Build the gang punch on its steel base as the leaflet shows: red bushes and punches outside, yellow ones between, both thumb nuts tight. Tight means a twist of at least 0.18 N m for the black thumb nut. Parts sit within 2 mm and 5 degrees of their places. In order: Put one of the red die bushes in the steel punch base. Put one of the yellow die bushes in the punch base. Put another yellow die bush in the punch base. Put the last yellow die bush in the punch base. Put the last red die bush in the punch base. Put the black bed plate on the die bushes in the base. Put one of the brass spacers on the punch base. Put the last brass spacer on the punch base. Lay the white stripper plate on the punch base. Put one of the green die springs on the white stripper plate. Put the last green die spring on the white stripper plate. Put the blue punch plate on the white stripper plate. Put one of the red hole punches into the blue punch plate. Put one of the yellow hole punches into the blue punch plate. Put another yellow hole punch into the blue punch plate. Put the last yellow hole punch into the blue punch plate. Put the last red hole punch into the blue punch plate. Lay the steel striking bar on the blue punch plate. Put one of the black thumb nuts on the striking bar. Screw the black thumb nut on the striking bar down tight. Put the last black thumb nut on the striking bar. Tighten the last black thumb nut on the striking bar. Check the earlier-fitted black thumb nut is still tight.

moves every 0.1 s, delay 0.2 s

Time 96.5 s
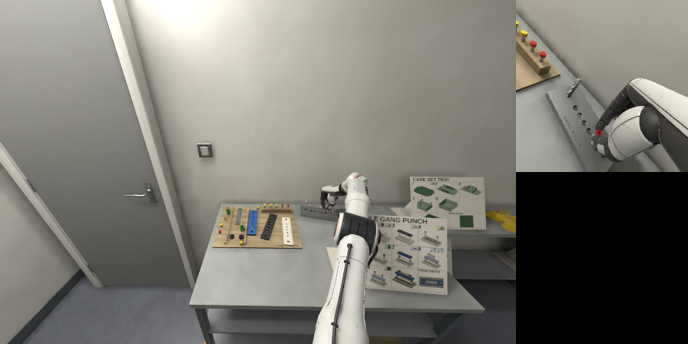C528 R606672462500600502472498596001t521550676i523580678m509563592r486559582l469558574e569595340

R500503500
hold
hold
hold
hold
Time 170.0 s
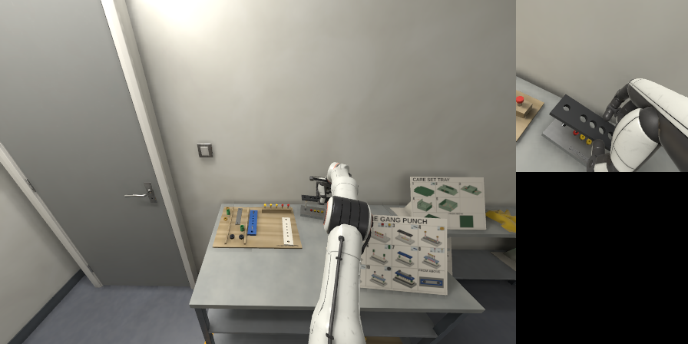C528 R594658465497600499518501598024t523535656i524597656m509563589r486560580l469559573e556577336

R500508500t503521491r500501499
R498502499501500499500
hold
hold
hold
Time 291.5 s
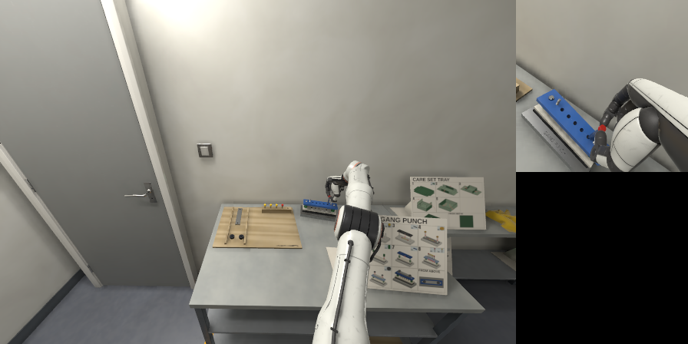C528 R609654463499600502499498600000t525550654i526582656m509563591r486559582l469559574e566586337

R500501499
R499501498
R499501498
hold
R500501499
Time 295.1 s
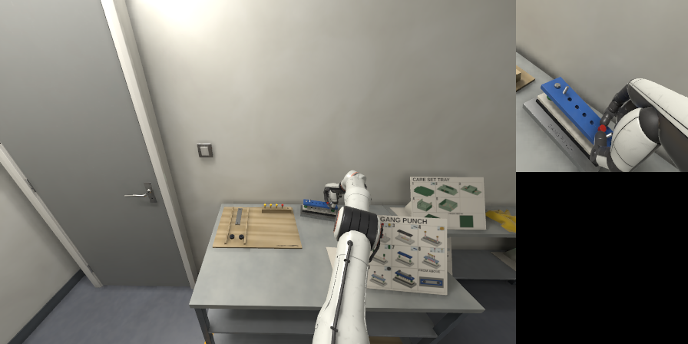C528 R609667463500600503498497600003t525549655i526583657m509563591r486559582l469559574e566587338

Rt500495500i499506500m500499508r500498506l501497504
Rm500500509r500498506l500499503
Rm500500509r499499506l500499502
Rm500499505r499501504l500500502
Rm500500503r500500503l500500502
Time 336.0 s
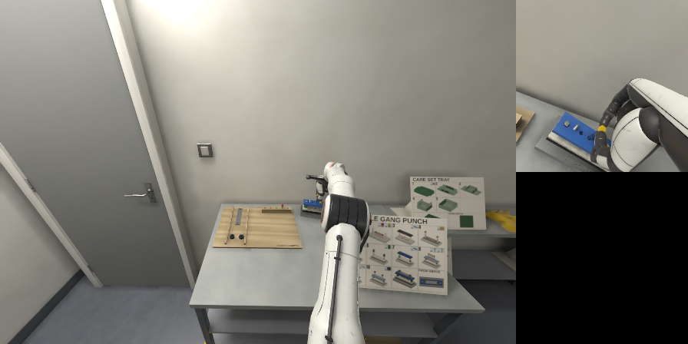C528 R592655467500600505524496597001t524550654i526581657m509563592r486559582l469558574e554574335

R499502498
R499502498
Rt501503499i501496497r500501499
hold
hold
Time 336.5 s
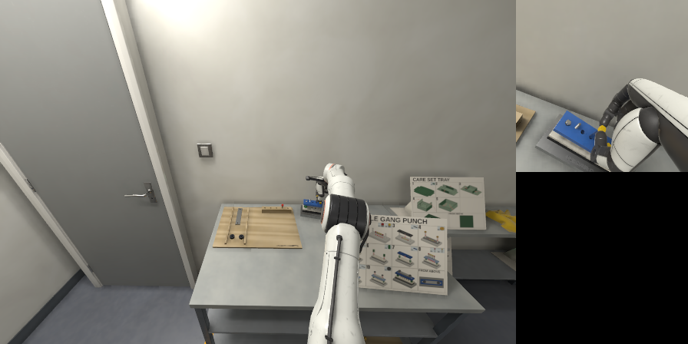C528 R592657467499600505524496597001t524550654i526581657m509563592r486559582l469558574e554575335

hold
R500504499
R500510499500500499500
R499513499
R499511499
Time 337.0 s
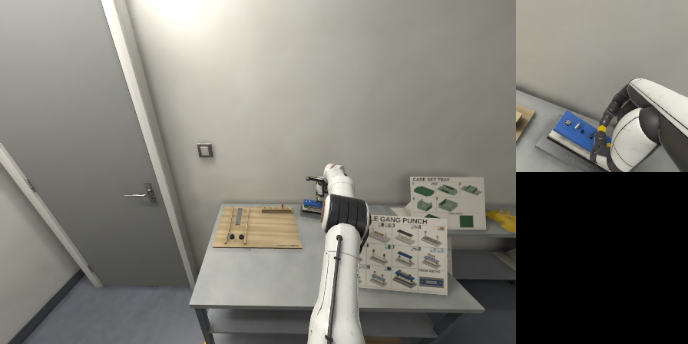C528 R593658467500600505524496597001t525550654i526581656m509563592r486560582l469558574e554575336

R500511499
R500511498
R499509498
R499504499
R499501499
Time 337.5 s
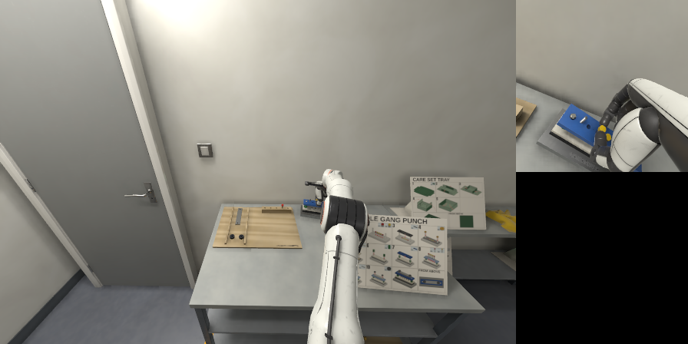C528 R593665467500600504524496597001t525550654i526581656m509563592r486560582l469558574e554577337

hold
hold
Rt500502499i500498499
Rt500501500i500499500
Rt500499500i500501500
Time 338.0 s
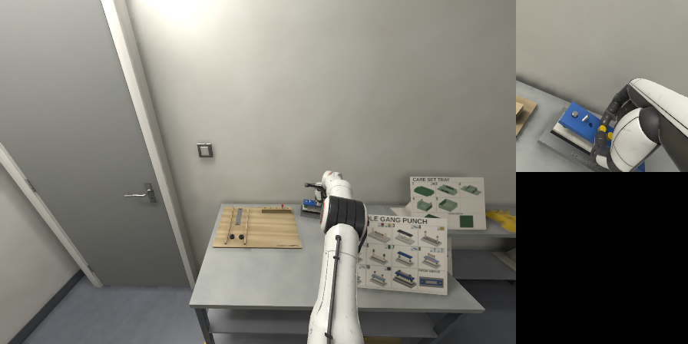C528 R593667467500600504524496597001t525550654i526581656m509563592r486560582l469558574e555577337

Rt500498500
Rt500498500i500502500
Rt500497500i500502500
Rt500493501i499507500m500500502r500499502l500499502
Rt500492501i499509500m500499507r500500504
Rt500493501m499500509r500500505l501498507
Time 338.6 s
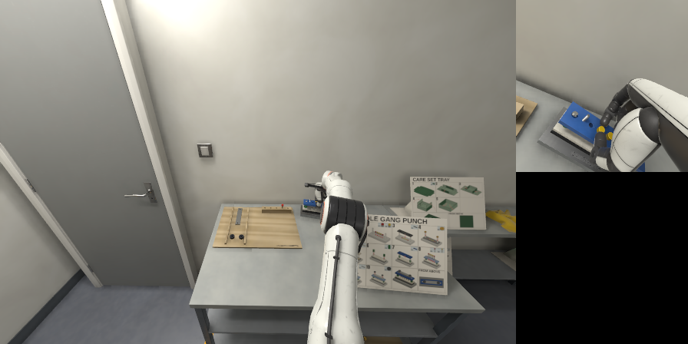C528 R593667467500600504524496597005t525547654i526584656m509563592r486560582l469558574e555577337

Rt500495501i500502500m499500508r500500505
Rm500500506r500500504l500500504
Ri500499500m500500503r500500503l500500503
Rt500499501m500500502r500500503
Rr500499502l501500502
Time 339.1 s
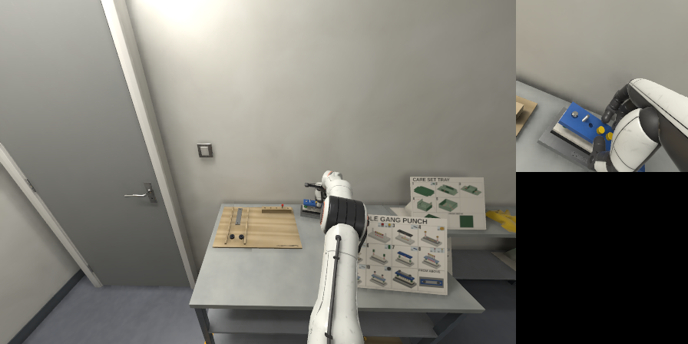C528 R593667467500600504524496597016t524540654i525591656m509562604r486560589l469556581e555577337

Rt500500501m500500501r500499502l501500502
R500498499
R500494499t500500501r500499501
R498488499t500501501r500499501
R488481500500499500500t500502500r500499501
R476478500500497500500t500503499
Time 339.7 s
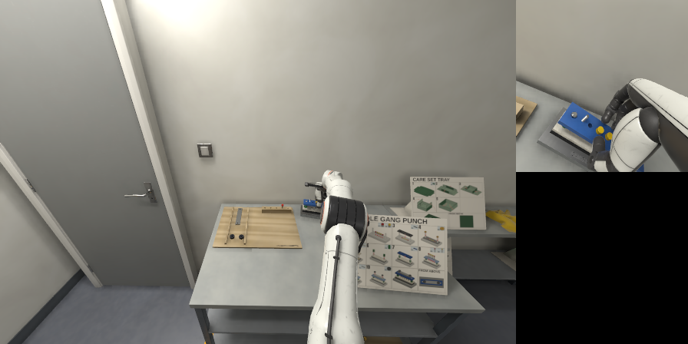C528 R593666467500600504524496597015t524540655i525591656m509562605r486558593l470556585e554577337

R462483501499495499500t500502499
R452490502498494499500
R447497503498494500500
R447499503499493500500
R448501502499493500500
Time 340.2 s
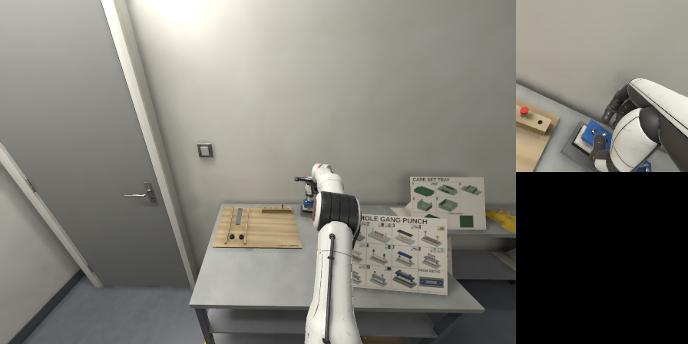C528 R574658468501600503516497599012t525543655i525591656m509562605r486557594l470556585e548572335

R448503502499493500500
R450508502499494501500
R455514502498495501500
R471519501499496501500
R488520500
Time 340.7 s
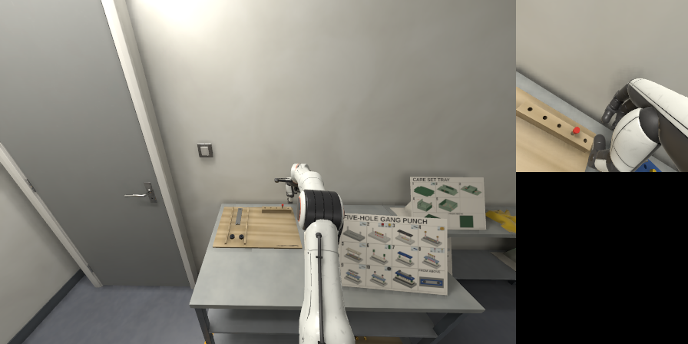C528 R546661470501600501504499600012t525543654i525591656m509562605r486557594l470556585e538571336

R497513499
R500504499
R501498499500500500500
hold
hold
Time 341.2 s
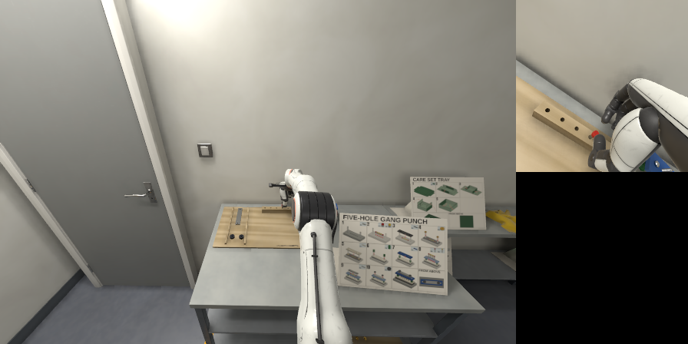C528 R540668471500600500501500600012t525543654i525591656m509562605r486557594l470556585e536573339

hold
hold
R501499498
hold
R501499499
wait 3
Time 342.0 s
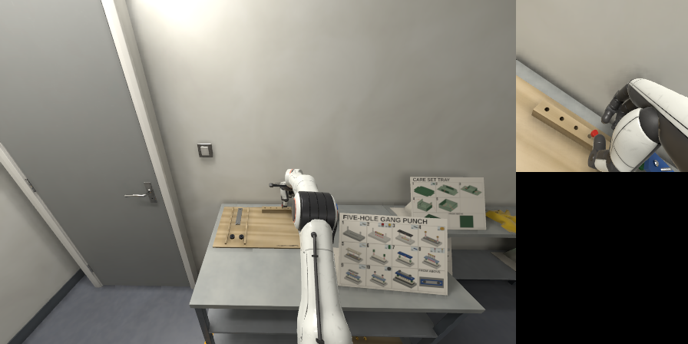C528 R541668471500600500501500600012t525543654i525591656m509562605r486557594l470556585e536574339

R500505499
R499510499
R499512499
R500509499501500500500
R500507499
R500505499
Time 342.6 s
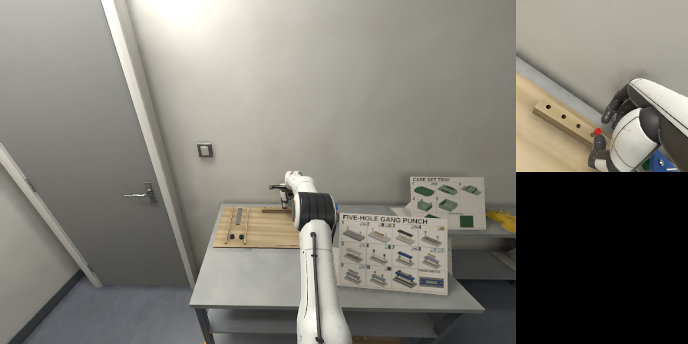C528 R541672471500600499501501600012t525543654i525591656m509562605r486557594l470556585e536575339

R500504499
R500503499
R500501499
R500500499
hold
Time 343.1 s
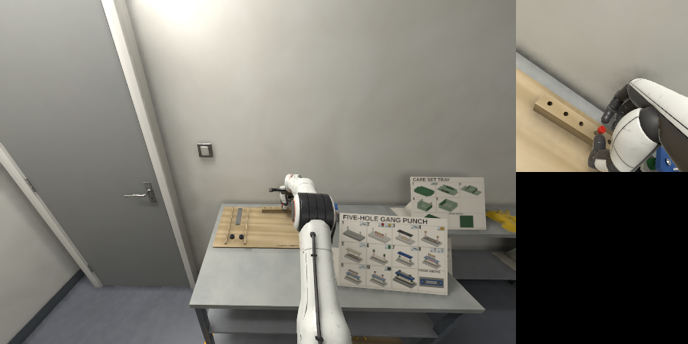C528 R541676471500600500501500600012t525543654i525591656m509562605r486557594l470556585e536576340

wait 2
Rt500504500i500496500
hold
Ri500495500
Rt500502500i501495500
Rt500502500i501495500
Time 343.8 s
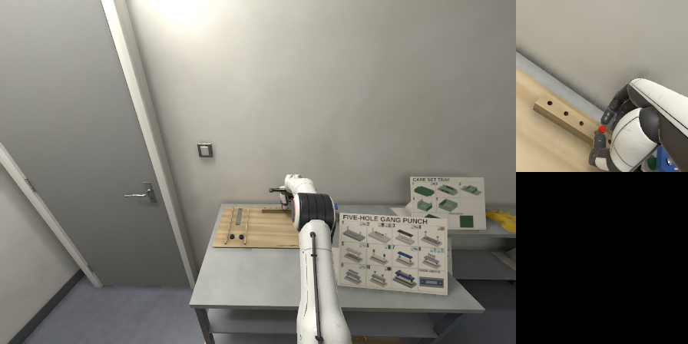C528 R541676471500600500501500600007t525546655i525588656m509562605r486557594l470556585e536576340

Rt500503500i501495500
Rt500503500i500495500
Rt500504500i500495500
Rt500500499i500499499l500500499
Rt500502498i500498498m500500496r500500496l500500496
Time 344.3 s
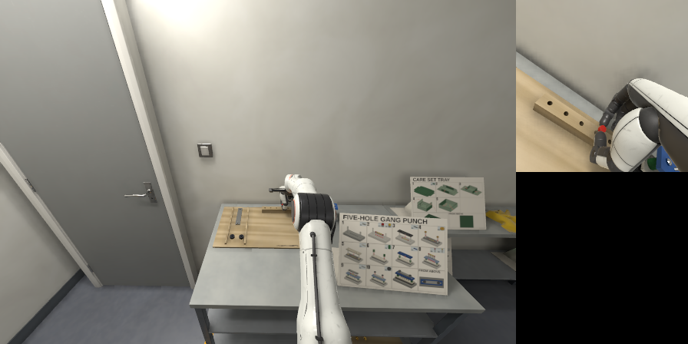C528 R541676471500600500501500600001t525549655i526581657m509562605r486557594l470556585e536576340

Rl501500496
Rt500504499i500496499m500500495r500500496l501501496
Ri501496499m500500495r500500496l501501496
Rr500500496
Rm500500496r500501496l500501497
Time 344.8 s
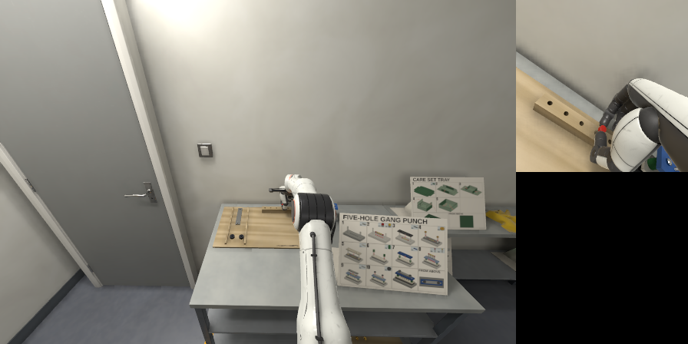C528 R541676471500600500501500600001t524549654i526581657m509562600r486557589l470556580e536576340

R500498499m500500496r500501496l500501497
R500495499
R500491499m500501497r499502498l500501498
R500488498
R499485498
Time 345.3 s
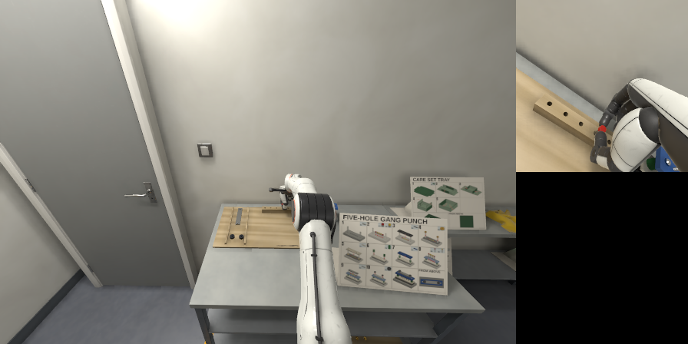C528 R541675471500600500501500600001t524549655i526580657m509562593r486558583l470558575e536576340

R499482499
R500481499
R500482499
R500486499
R500493499
